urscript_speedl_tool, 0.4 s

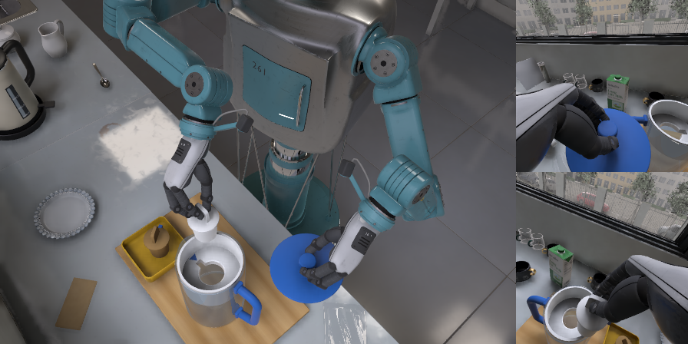R -85 736 446, 29 91 -30, -74 1 -67, 3, tips 15 37 124, 21 54 126, 4 56 125. L 113 778 364, -57 81 14, 20 -3 98, 23, tips 16 -26 124, 20 -65 125, 4 -62 125. Camera 1860, 2 81 59, 100 -3 0

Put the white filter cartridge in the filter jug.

speedl(in_tool([0.083, 0.050, 0.043, 0.12, -0.02, -0.29]), a=5) # right
rq_move(255) # right
set_thumb([0.000, 0.000, 0.000]) # right
set_index([0.000, 0.000, 0.000]) # right
set_middle([0.000, 0.000, 0.000]) # right
speedl(in_tool([0.000, 0.000, 0.000, 0.00, 0.00, 0.00]), a=5) # left
rq_move(233) # left
set_thumb([0.000, 0.000, 0.000]) # left
set_index([0.000, 0.000, 0.000]) # left
set_middle([0.000, 0.000, 0.000]) # left
